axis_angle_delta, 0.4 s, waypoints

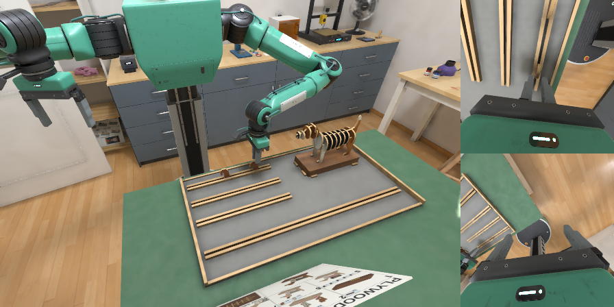R 427 -349 390, -1 0 -100, -39 -92 0, 110. L 409 198 82, 0 0 -100, -100 -1 0, 17. Base. Camera 1040 -106 687, -74 23 -64, 32 95 -3

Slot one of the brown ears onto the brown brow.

right position: 0.0 0.0 0.0
left position: 0.1 0.0 -2.8
base: 0.0 0.0 0.0
